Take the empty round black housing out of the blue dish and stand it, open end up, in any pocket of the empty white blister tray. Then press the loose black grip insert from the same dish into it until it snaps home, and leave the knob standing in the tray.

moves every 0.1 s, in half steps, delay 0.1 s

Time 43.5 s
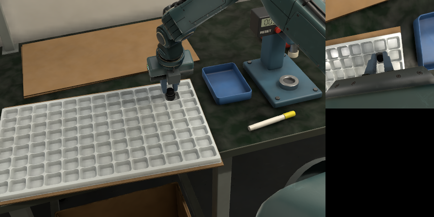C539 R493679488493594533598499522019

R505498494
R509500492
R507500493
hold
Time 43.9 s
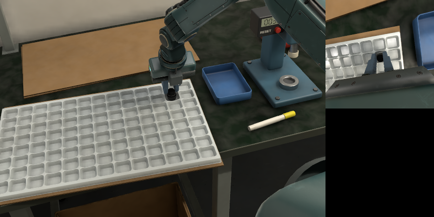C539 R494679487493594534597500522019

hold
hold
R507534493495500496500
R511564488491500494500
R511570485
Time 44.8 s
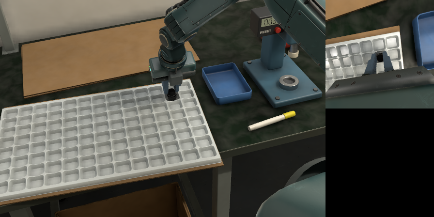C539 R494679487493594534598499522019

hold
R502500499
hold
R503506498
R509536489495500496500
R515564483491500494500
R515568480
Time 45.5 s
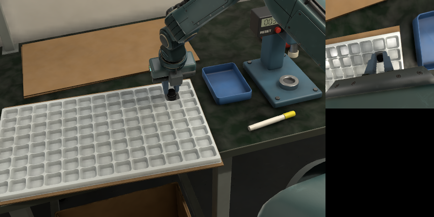C539 R494679487493594534598500522019

R498502501500500500500
hold
hold
hold
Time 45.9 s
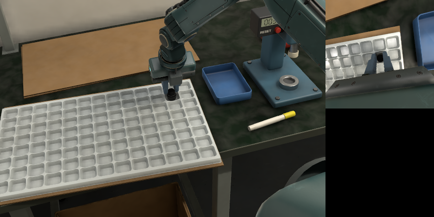C539 R494679487493594534598500522019

R502502499
R503508498
R508536490495500496500
R515566483491500494500
R515572480
R498500501500500500500
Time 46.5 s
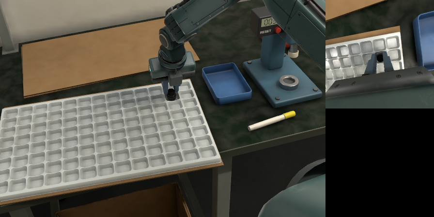C539 R494679487493594534598500522019

hold
R498502501
hold
hold
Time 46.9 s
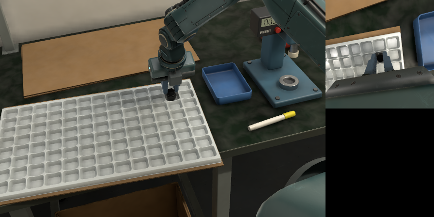C539 R493679488493594534598500522019

R509536489496500498500
R516566482491498494500
R517572479
R498502501500500500500
hold
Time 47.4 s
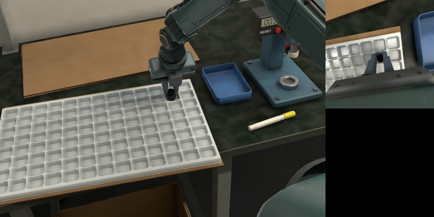C539 R493679488492594534598500522019

hold
hold
hold
R506538491495500496500
R513568484491500494500
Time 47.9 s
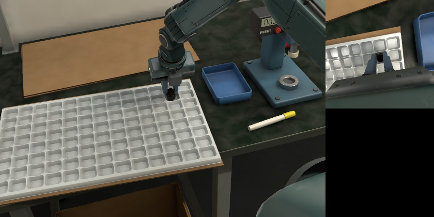C539 R493679488492594534598500522019

R515574483490498492500
R498502501500500500500
hold
hold
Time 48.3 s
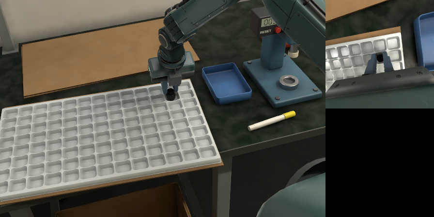C539 R493679488493594534598500522019

hold
hold
R509540492495500496500
R513572484491498494500
R515578483
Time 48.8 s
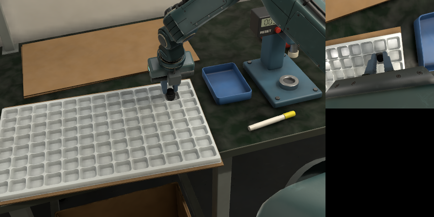C539 R493679488493594534598500522019

R498502501500500500500
hold
hold
hold
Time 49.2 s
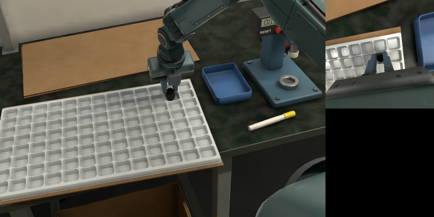C539 R493679488493594533598499522019

hold
R503502498
R507502493501498502500
R509502489
R509502489
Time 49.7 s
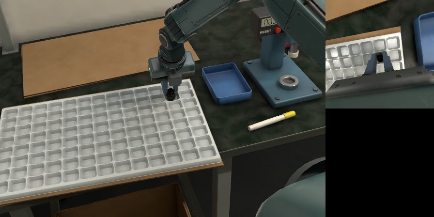C539 R493679487492594534597500523019

hold
hold
hold
R509536489495500496500
R517566479491500494500
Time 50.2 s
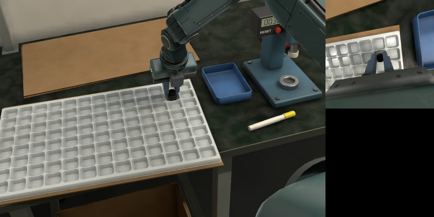C539 R494679487492594534597500523019

R517572476490500492500
R498502501500500500500
hold
hold
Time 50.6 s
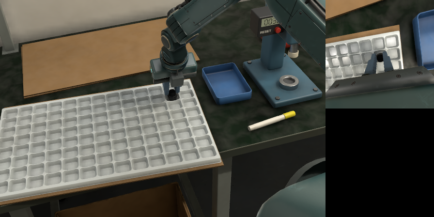C539 R494679487492594534597500523019

hold
hold
R508538490495500496500
R515570480491500494500
R517576479490500492500
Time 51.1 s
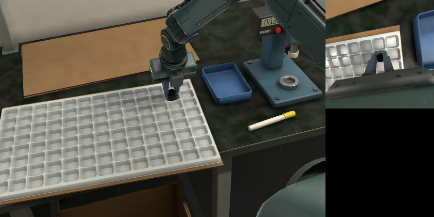C539 R494679487492594534597500523019

R498502501500500500500
hold
hold
hold
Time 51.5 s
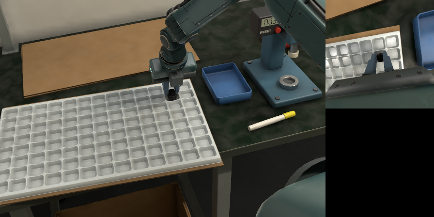C539 R494679487492594534597500523019

hold
R509546489495500496500
R515582480490500492500
R515576480
R498500501500500500500
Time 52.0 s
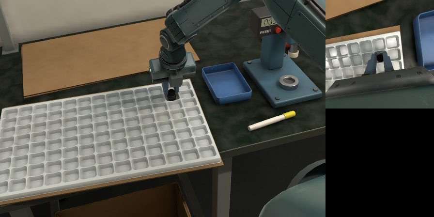C539 R494680487493594534597500522020

hold
hold
hold
hold
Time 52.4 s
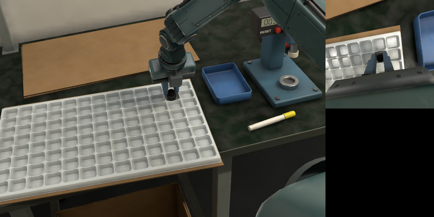C539 R493680487493594534597500522020

hold
R501498502500500500518
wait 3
R500492500
R500480500
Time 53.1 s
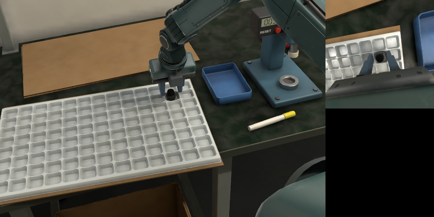C539 R494680487493594534597500522038

R499462498500500500513
R499438496
R502422492500500500511
R504416488
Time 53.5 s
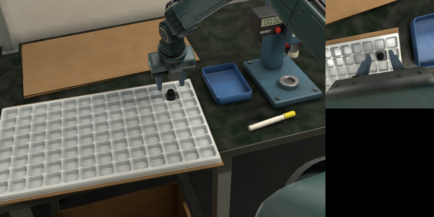C539 R494671487493594534597500522060

R503422486500500500504
R501440487
R502460492
R502480496
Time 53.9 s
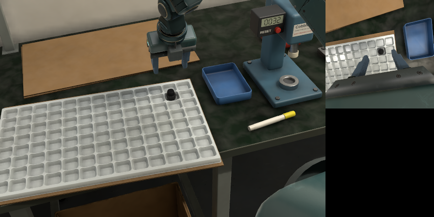C539 R494657484492594534597500522066

hold
R500498500
hold
hold
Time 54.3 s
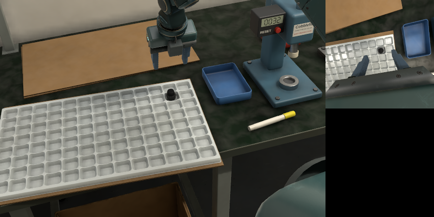C539 R494655484493594534597500522066

hold
hold
hold
hold
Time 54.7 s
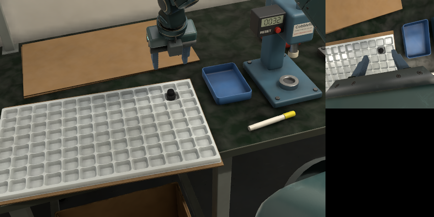C539 R494655484493594534597500522066

hold
hold
hold
hold
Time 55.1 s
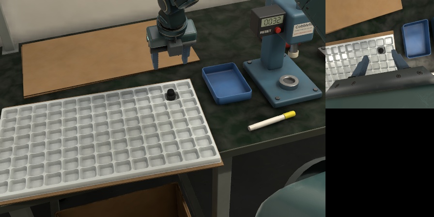C539 R494655484493594534597500522066

done
